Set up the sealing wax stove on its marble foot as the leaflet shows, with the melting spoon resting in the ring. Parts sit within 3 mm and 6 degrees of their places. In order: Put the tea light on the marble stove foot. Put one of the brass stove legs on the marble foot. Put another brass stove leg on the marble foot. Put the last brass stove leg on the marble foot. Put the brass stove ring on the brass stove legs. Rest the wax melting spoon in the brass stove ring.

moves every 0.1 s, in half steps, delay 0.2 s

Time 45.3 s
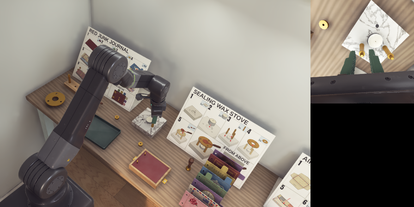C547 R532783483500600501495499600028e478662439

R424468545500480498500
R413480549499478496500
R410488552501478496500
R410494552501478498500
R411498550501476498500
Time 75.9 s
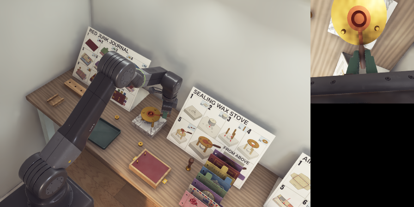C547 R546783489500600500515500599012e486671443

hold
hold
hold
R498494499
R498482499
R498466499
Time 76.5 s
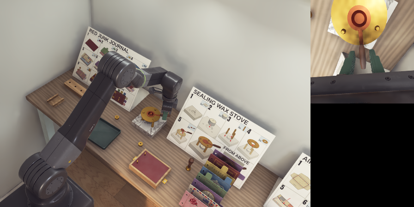C547 R546783489500600499515501599030e486671443

R490444492
R477430483
R455430465
R437444451
R430460447
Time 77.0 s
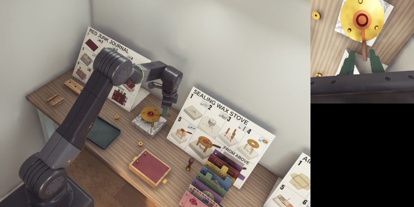C547 R543772487500600500515500599030e482664438

R433476450
R448486463
R468492477
hold
R497500497
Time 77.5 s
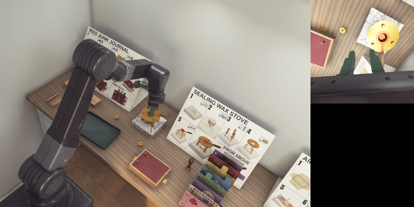C547 R527762476500600500515500599030e469649427

hold
R497498497
hold
hold
hold
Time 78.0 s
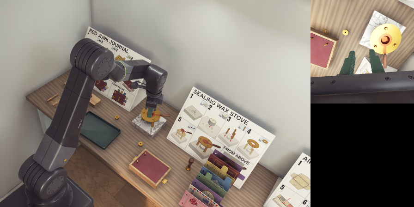C547 R525762474500600500515501599030e468648426

hold
hold
hold
hold
hold
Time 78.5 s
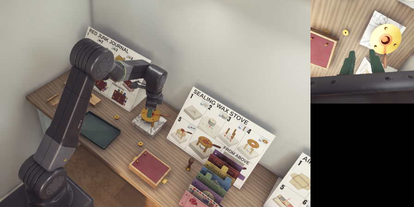C547 R525762474500600499515501599030e468648426

hold
hold
hold
hold
hold
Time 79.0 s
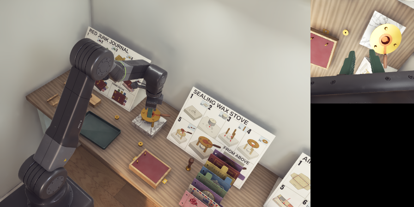C547 R525762474500600499515501599030e468648426

done
